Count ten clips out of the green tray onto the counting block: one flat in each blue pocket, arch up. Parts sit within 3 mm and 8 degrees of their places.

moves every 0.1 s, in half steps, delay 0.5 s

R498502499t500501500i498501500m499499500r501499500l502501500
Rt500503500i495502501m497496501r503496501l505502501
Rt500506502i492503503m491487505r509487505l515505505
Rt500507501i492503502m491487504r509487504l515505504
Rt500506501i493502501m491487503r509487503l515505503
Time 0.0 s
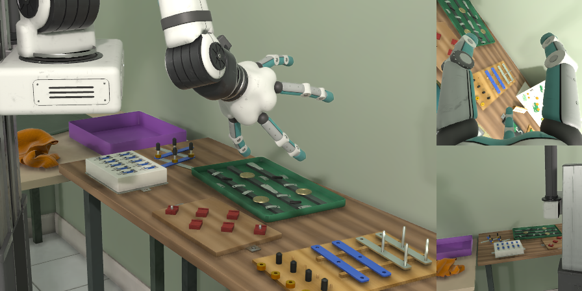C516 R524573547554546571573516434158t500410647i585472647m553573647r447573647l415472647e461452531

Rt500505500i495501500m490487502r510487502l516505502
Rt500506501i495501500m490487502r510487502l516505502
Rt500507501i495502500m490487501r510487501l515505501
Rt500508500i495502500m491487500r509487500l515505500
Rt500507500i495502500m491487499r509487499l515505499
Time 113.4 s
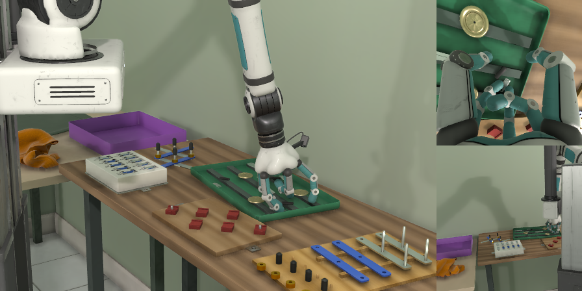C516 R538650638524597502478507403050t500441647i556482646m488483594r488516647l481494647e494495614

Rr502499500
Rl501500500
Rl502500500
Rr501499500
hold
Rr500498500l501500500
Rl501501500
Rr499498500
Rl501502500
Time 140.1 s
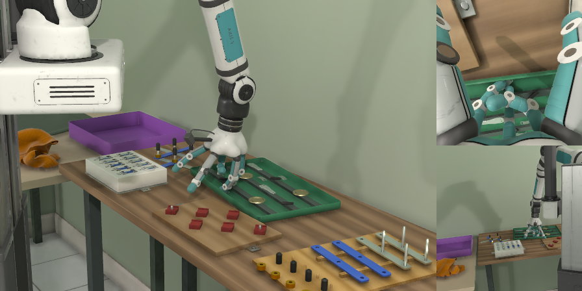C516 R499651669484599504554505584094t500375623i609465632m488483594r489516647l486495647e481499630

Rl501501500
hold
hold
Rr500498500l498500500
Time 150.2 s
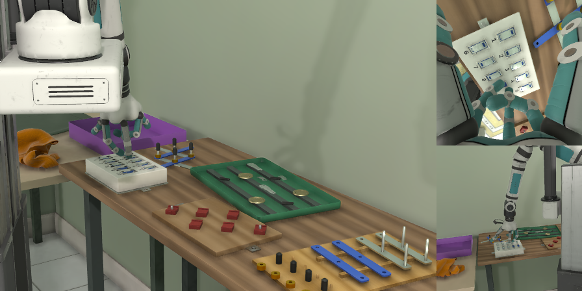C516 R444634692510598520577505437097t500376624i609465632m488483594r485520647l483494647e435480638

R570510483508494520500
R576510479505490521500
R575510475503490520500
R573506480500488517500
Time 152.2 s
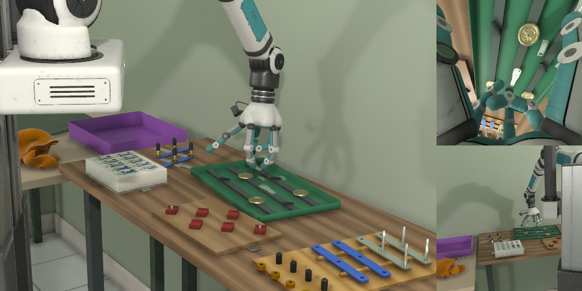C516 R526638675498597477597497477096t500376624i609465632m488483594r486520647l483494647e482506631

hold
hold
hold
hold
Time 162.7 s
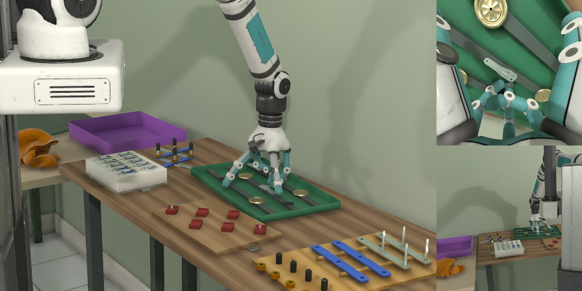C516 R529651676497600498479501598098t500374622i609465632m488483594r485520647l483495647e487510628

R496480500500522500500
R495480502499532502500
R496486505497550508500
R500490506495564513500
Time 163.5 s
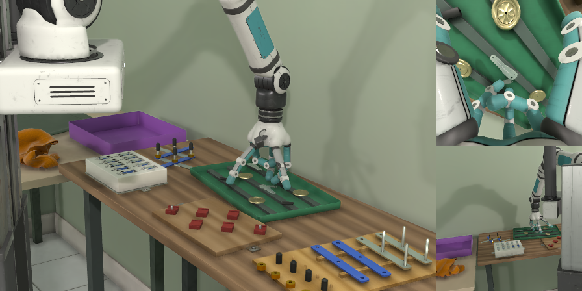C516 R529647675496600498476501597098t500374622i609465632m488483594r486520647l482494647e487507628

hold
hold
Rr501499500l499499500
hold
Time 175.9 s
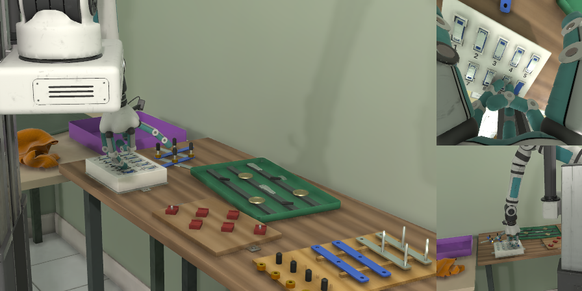C516 R441641685516599507511505401092t500374622i609465632m488483594r491513647l482494648e430485642

Rr499501500l499500500
Rl499499500
hold
Rl499499500
Rr499501500
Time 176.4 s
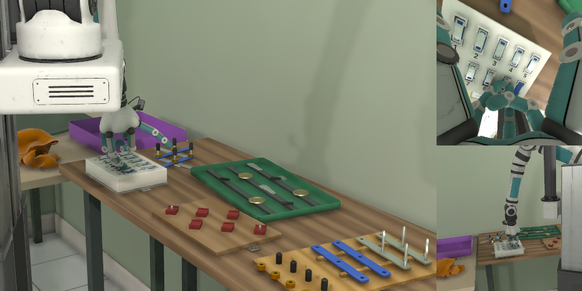C516 R441641685516599507511505401093t500374622i609465632m488483594r490514647l481495648e430485642

Rl499499500
Rr499501500
Rr499501500l499500500
Rr499501500l498500500
R499502497r499501500
Rr499501500
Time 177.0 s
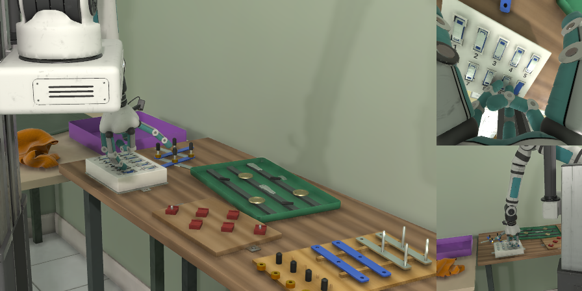C516 R441641685516599507511505401095t500374622i609465632m488483594r488516647l480493647e430485642

Rr499501500
Rl499499500
R501502498r499501500
Rr499501500
Rl499500500
Rr499501500
Rt500502502r499502500l498499500
R501494498
R503488497502498501500t500501501l499500500
R518482492504490500500
R537480486507480498500
R558484481509472499500
R572494478508466503500
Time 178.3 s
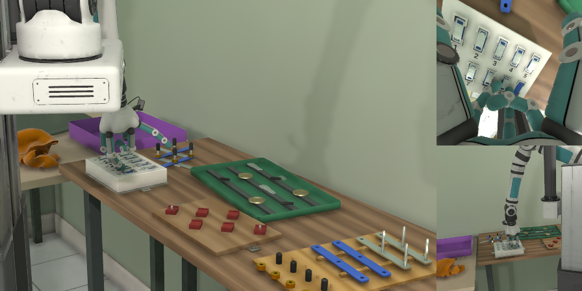C516 R441641685516599507511505401096t500376623i609465632m488483594r486519647l478493647e430485641

R579502478509464505500
R580506480510466508500
R577510482510468508500
R576512483509468510500
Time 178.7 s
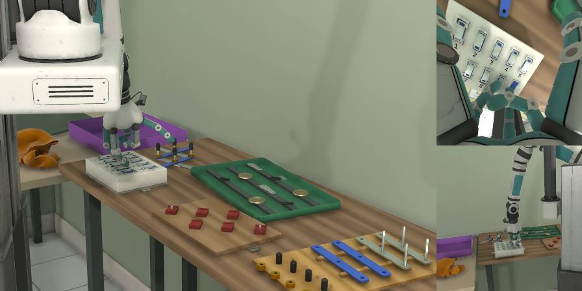C516 R446637683515598512521509403096t500376624i609465632m488483594r486520647l477493647e436480638

R578512486507466509500
R582514485507466511500
R588516486505464508500
R590518486504462508500
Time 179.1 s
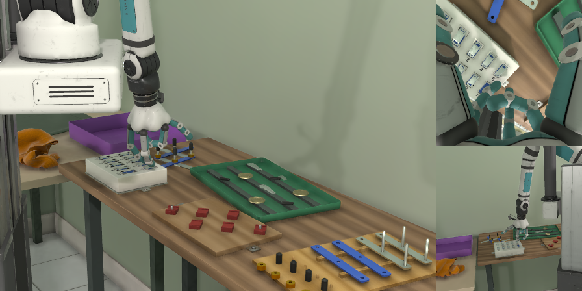C516 R463636680506598521544516412096t500376624i609465632m488483594r486520647l477493647e452480635

R591516491501458503500
R595516490500456500500
R598514494497454497500
R601512497493452491500
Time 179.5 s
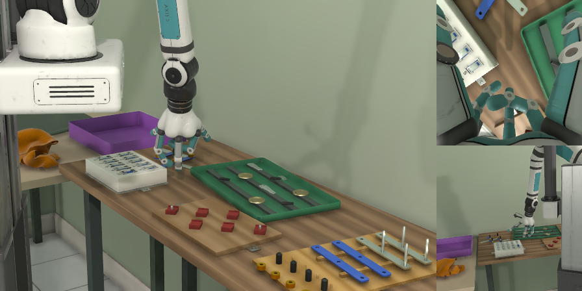C516 R480639678493596526563525426096t500376624i609465632m488483594r486520647l477493647e469484630

R604508500488450485500
R607504505485448482500
R608500512479446475500
R607494516474446471500
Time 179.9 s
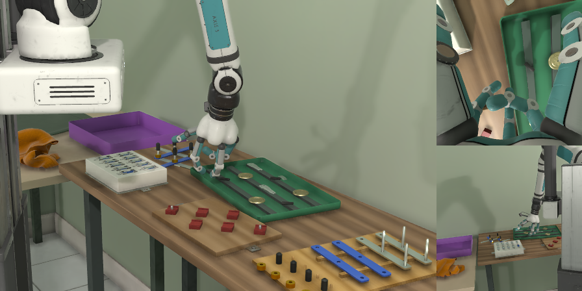C516 R497642676484596524580527446096t500376624i609465632m488483594r486520647l477493647e479490627

R600488524472446466500
R594484528469450463500
R572486529472458466500
R550490525479470471500
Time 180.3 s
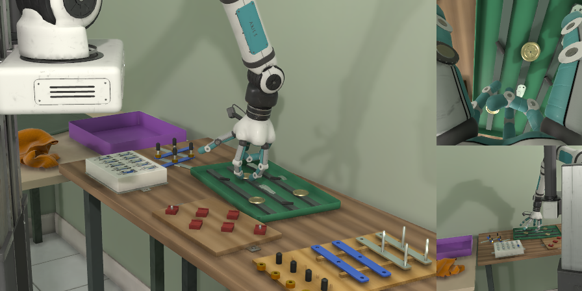C516 R522644676487599508597514481096t500376624i609465632m488483594r486520647l477493647e487503626

R528496517486482480500
R511502506493490491500
R502504501497496497500
hold
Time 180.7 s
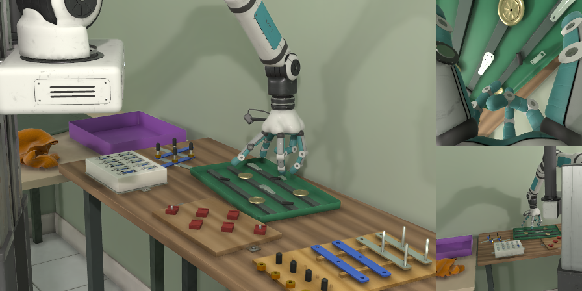C516 R542642680508599489599494514096t500376624i609465632m488483594r486520647l477493647e487512629

hold
hold
hold
hold
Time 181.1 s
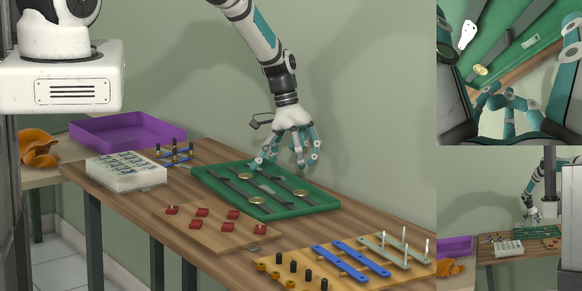C516 R551640684524595480593483531096t500376624i609465632m488483594r486520647l477493647e484520633

hold
R496500499
hold
hold
R497498497
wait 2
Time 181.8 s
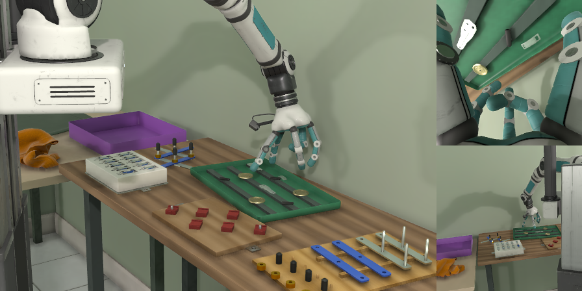C516 R551641684524595480593483531096t500376624i609465632m488483594r486520647l477493647e484520633

hold
hold
hold
R508502490
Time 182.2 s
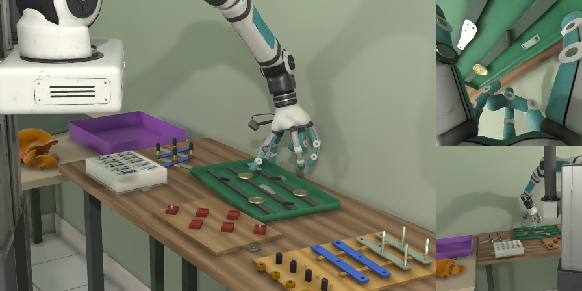C516 R550640684524595480593483531096t500376624i609465632m488483594r486520647l477493647e484520633

R516502480
R519504477
R516508480
R509516486
R505524493
R501526496
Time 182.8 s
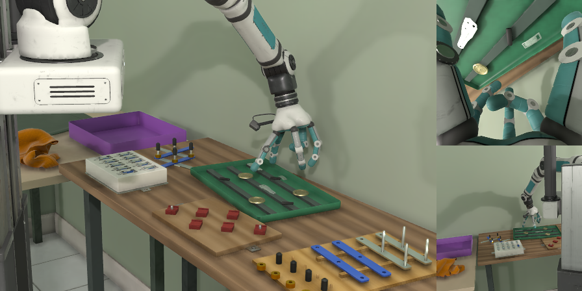C516 R552641682524595480593483531096t500376624i609465632m488483594r486520647l477493647e485520632

R499524497
R499514497
hold
hold
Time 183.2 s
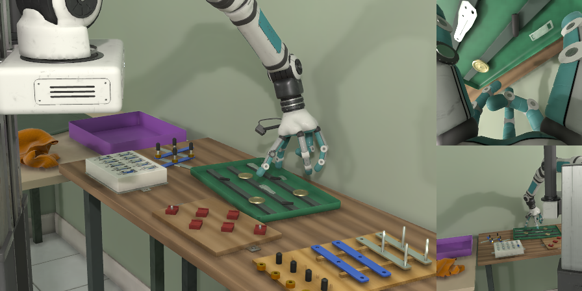C516 R555644679524595480593483531096t500376624i609465632m488483594r486520647l477493647e487522631

R501500492i500500501
R504500484i499500501
R506500479501502498500i498501502
R503500475501506498500i497501503
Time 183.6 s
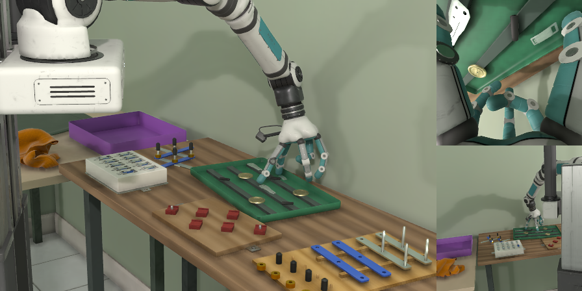C516 R555647679524595480593483531096t500376624i609465631m488483594r486520647l477493647e487525631

R501500473500508500500i496501503
R500502472498510499500i498501501
R498502471498512499500i500500499
R496500471500514500500i499500500
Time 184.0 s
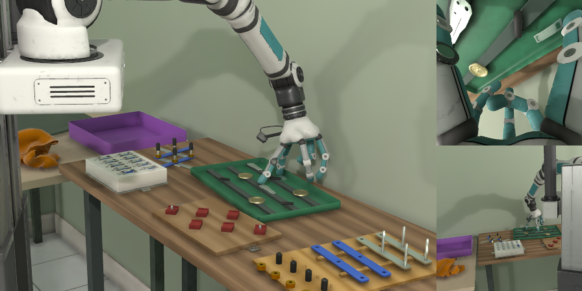C516 R556647678524595480593483531096t500376624i610464631m488483594r486520647l477493647e487524630

R498500471500514500500i497500502
R499500474498512499500
R499500474498512499500i500499500
R497500473500512500500
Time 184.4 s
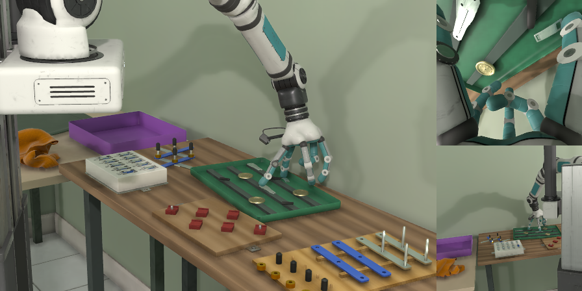C516 R556647672523595478595482524096t500376624i610465631m488483594r486520647l477493647e489521629

R495502473500512500500i500500501
R497500473500512500500i499501502
R497500473500514500500i498502503
R498500476500514500500i495503504
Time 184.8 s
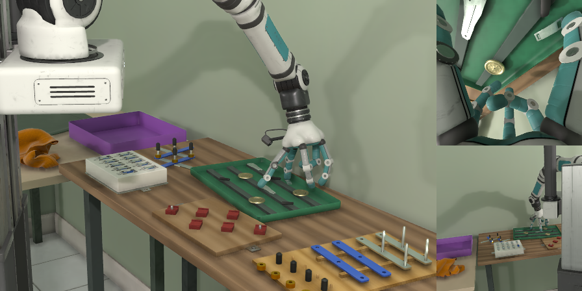C516 R556647666521595476597482515096t500376623i609464631m488483594r486520647l477493647e490519627

R496502477498512499500i499502500
R494502481498512499500i502500498
R496500488i499500500
R498500495i496500502
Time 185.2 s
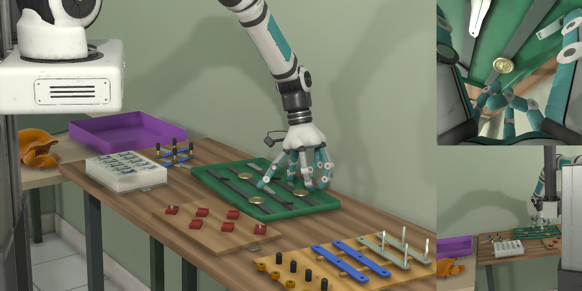C516 R556647661518595475598482505096t500376623i610464632m488483594r486520647l477493647e492517625

R493498502i496499502
R487498506i498498501
R479496505i500497499
R476496502i503498498
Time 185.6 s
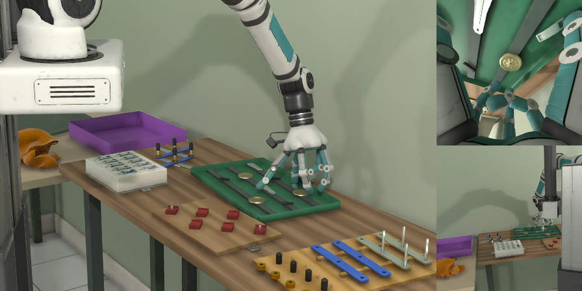C516 R555647658516595473598482498096t500376623i610465630m488483594r486520647l477493647e492516624

Ri503500499
R494500498i501501500
Ri499502501
hold
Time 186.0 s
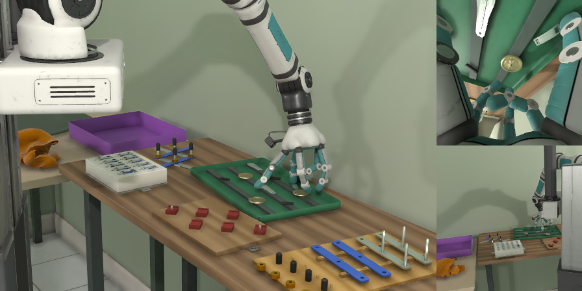C516 R553647658516595473598482498096t500376623i607464632m488483594r486520647l477493647e491515625

hold
R518502502500480500500
R536504507500458500500
R541506509500452500500
R535504509501458498500
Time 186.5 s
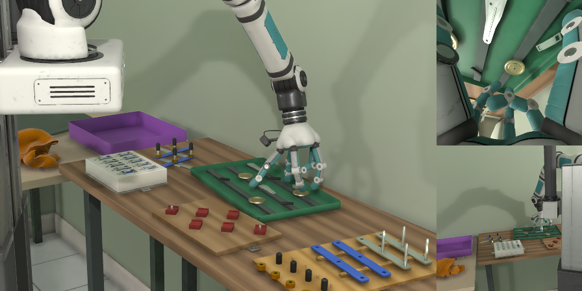C516 R551646659516595472598482498096t500376623i609464632m488483594r486520647l477493647e491514626

R522502504501474498500i499500501
R508502495i498501502
R500502487500504500500i496501504
R498500482500512500500i494502505
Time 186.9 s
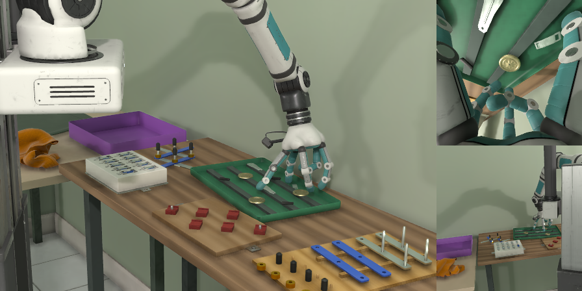C516 R557647660522595477596483521096t500376623i609465631m488483594r486520647l477493647e492515625

R497500484500516500500i492502506
R498500489501516498500
R499502491499516497500
R499502491498516499500i497502502
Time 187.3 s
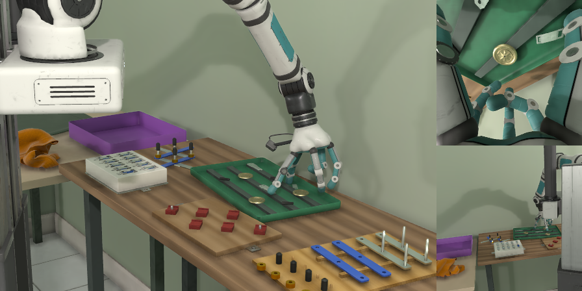C516 R560647661525595480593482531096t500376623i611464630m488483594r486520647l477493647e493516624

R496502488498516499500i499502500
R494502483498518499500i501503499
R492502480498518499500i503503499
R492502482498516499500i504502498
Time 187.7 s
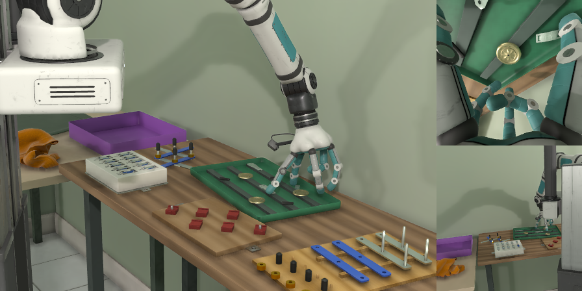C516 R560647658522595478596482521096t500376623i606465633m488483594r486520647l477493647e493515623

R491500484500516500500i504501498
R490500486500516500500i501500500
R493500491i498498502
R495498496i496498503
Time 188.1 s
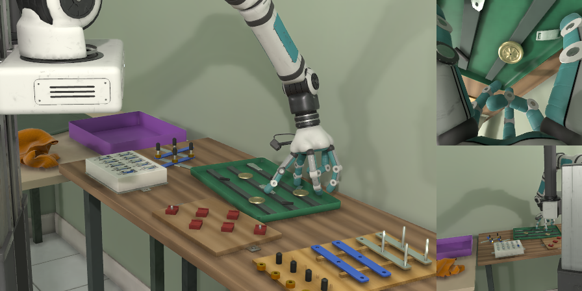C516 R559647655519595475598483508096t500376623i608466632m488483594r486520647l477493647e494516623

R499490497i495497503
R499482497
R497476501
R495476507
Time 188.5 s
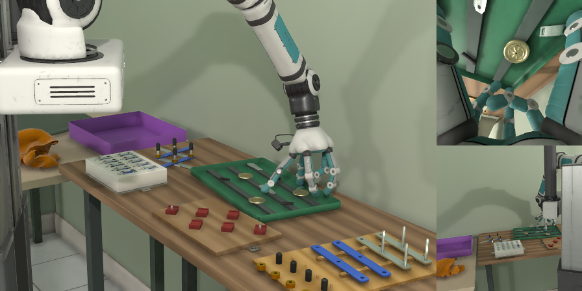C516 R558647653516595473598483498096t500376623i612466630m488483594r486520647l477493647e494515622

R493482519
R488492527
R488496526
R492500516
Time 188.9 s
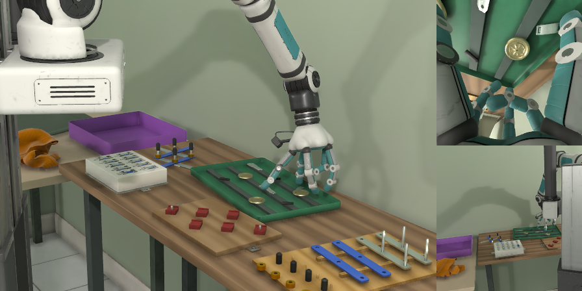C516 R558644653516595473598483498096t500376623i607463633m488483594r486520647l477493647e494512622

R497500508501502498500
hold
hold
hold
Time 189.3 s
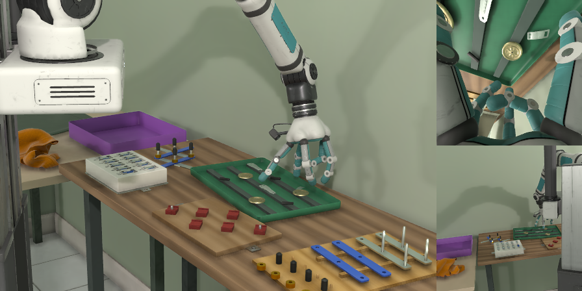C516 R556641658516595473598483498096t500376623i607463633m488483594r486520647l477493647e492512624

Rt500519516i493503505r501498500l502500500
Rt500528520i487506509
Rt500525517i487507509
Rt500521510i486506508
Rt500517506i486506507
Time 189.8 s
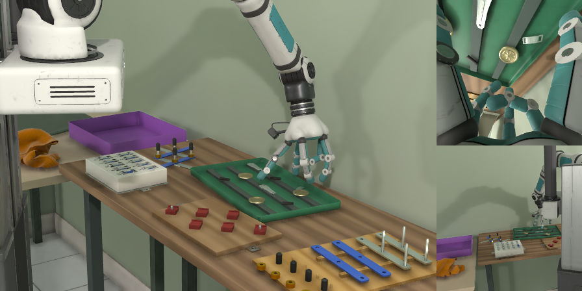C516 R556641659517595473598482497096t500376623i607463633m488483594r486520647l477493647e492512624

Rt500514504i485505506
Rt500512502i487504505
Rt500511501i490503503
Rt500510500i493502502
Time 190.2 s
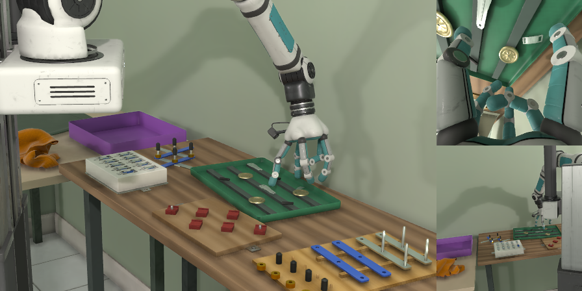C516 R556641659517595473598482497075t500406645i593469642m488483594r487518647l479493647e492512624

Rt500510499i495502501
Rt500510499i496502500
Rt500510498i497501500
R498500499502502501500i497501500
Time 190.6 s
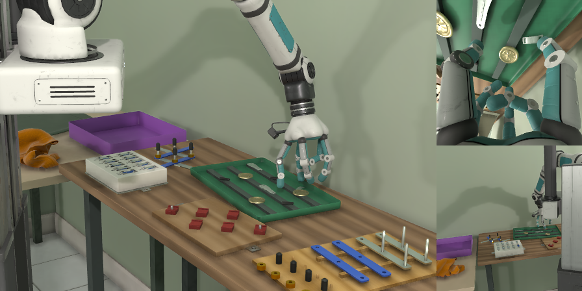C516 R556641659517595473598482497064t500422649i578474648m488483594r487518647l479493647e492512624

R496494511513514500500i496501500
R495490526523528500500
R492494540534546500500i497501499
R489504547542558501500i497501499
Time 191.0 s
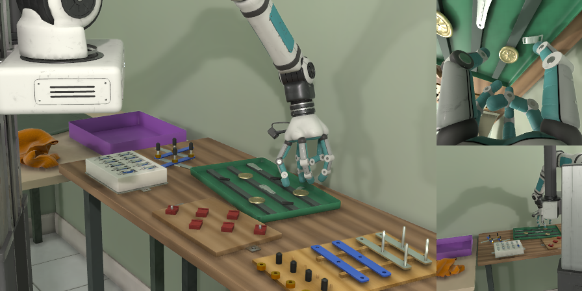C516 R556641659517595473598482497054t500438648i571477650m488483594r487518647l479493647e492512624

R488512551546564502500i496501499
R488516551543564505500i496501499
R489520543535554504500i495502499
R491522531524542505500i495502499
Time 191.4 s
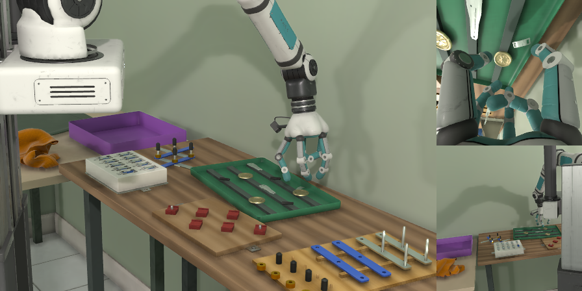C516 R555640663513597482597483481052t500441647i568478650m488483594r487518647l479493647e492510624

R494518517514524503500i495502499
R497512508508510501500i496501499
hold
hold
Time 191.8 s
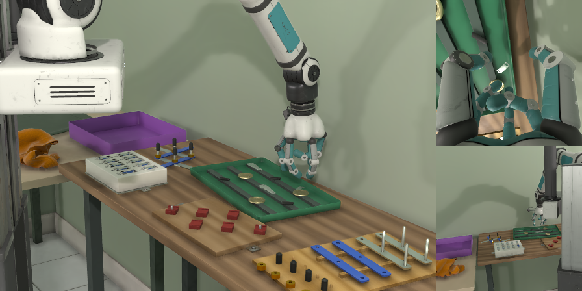C516 R553643676509599509575499434052t500441647i562480648m488483594r487518647l479493647e493509622

hold
hold
hold
R499510497
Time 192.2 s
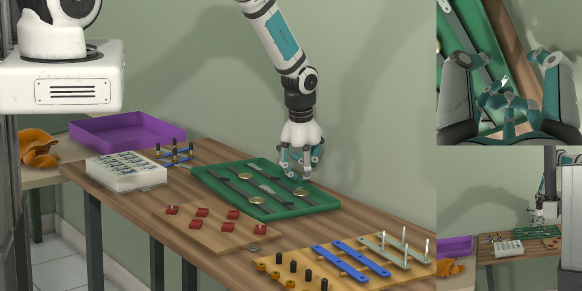C516 R552646679509598515567505426052t500441647i557482647m488483594r487518647l479493647e494511622

R499520497
R499522497500498500500
R501516498
R501512498
R499508497
R499504497
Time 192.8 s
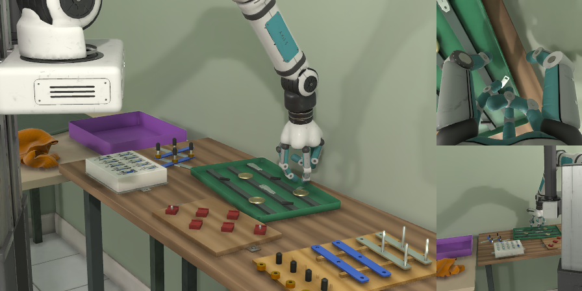C516 R552648679509598515567505426052t500441647i556482647m488483594r487518647l479493647e494513622

hold
Rl500501500
R498502499
Rr501499500l501502500
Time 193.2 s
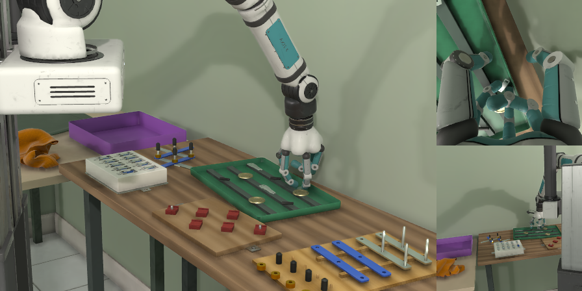C516 R552651679509598515568505427052t500441647i556482647m488483594r487518647l479493647e494515622

hold
hold
hold
hold
Rr500501501
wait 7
Rr500499500l502500500
hold
hold
Rl502500500
hold
hold
Rl501500500
